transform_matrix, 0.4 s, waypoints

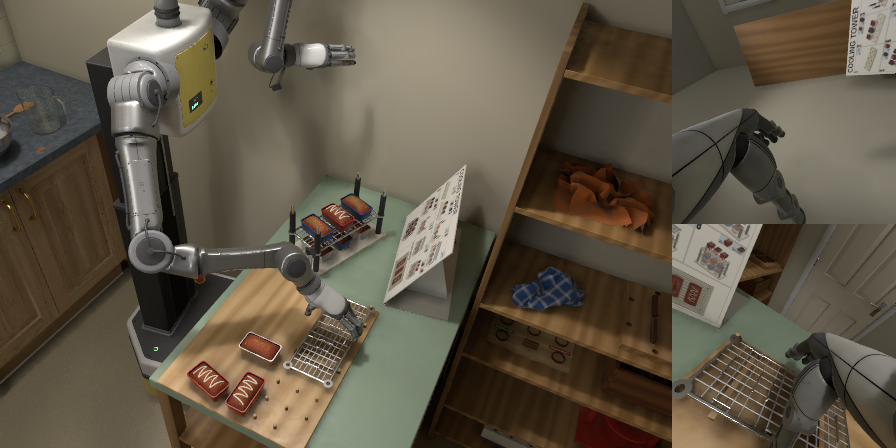R 653 -365 64, 2 10 -99, 98 -18 0, 104, tips 7 -22 127, 24 121 132, 7 125 128, -12 125 124. L 456 230 515, 31 88 -37, -92 18 -35, 104, tips 9 10 133, 25 -112 135, 6 -113 135, -11 -113 131. Camera 836 -1297 1245, -16 74 -66, 96 27 7
right matrix: 0.176 0.984 0.022 0.653 0.979 -0.177 0.100 -0.365 0.103 0.004 -0.995 0.064; gripper: 0.104; thumb: 0.007 -0.022 0.127; index: 0.024 0.121 0.132; middle: 0.007 0.125 0.128; ring: -0.012 0.125 0.124
left matrix: 0.246 -0.918 0.311 0.456 -0.448 0.177 0.876 0.230 -0.860 -0.355 -0.368 0.515; gripper: 0.104; thumb: 0.009 0.010 0.133; index: 0.025 -0.112 0.135; middle: 0.006 -0.113 0.135; ring: -0.011 -0.113 0.131

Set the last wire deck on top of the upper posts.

right matrix: 0.185 0.982 0.029 0.655 0.977 -0.187 0.099 -0.370 0.103 0.010 -0.995 0.060; thumb: 0.008 -0.022 0.127; index: 0.025 0.124 0.127; middle: 0.007 0.126 0.128; ring: -0.011 0.125 0.124
left matrix: 0.246 -0.918 0.311 0.456 -0.448 0.177 0.877 0.231 -0.860 -0.355 -0.368 0.515
